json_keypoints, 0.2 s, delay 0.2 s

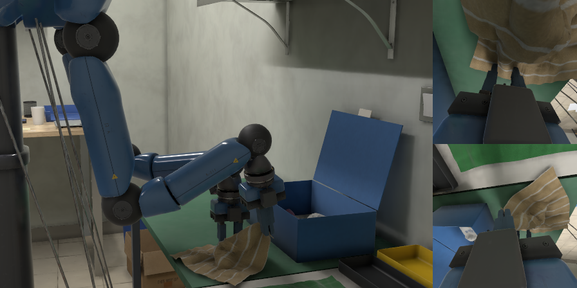R 465 -263 911, 21 12 -97, -98 1 -21, 2. L 433 -96 814, 0 0 -100, -100 3 0, 32. Base. Camera -41 -1387 1334, 31 93 -18, 95 -32 0
{"right": {"points": [440.0, -277.6, 1027.1, 475.9, -263.4, 912.9, 454.0, -263.3, 908.3]}, "left": {"points": [432.9, -95.4, 933.9, 407.1, -94.9, 813.8, 459.2, -96.6, 813.9]}, "base": [0.0, 0.0, 0.000]}

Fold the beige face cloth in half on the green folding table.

{"right": {"points": [436.6, -277.3, 1025.5, 472.0, -262.4, 911.4, 452.5, -262.2, 907.1]}, "left": {"points": [428.6, -93.9, 932.7, 402.5, -93.4, 812.7, 454.6, -95.1, 812.7]}, "base": [0.0, 0.1, 0.000]}
